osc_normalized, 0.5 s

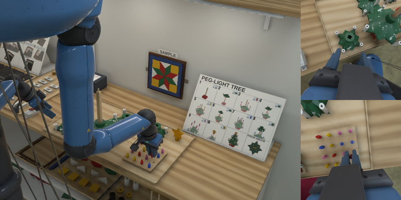R 412 -321 71, 28 -6 -96, -17 -99 1, 12. L 409 195 140, 45 -38 -81, -64 -77 0, 62. Base. Camera -604 -678 989, 80 30 -52, 37 -93 4

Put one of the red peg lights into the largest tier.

[-0.108, 0.579, 0.403, 0.005, -0.004, 0.089, 1.00, 0.000, 0.000, 0.000, 0.000, 0.000, 0.000, -0.32, 0.000, 0.000, 0.000]
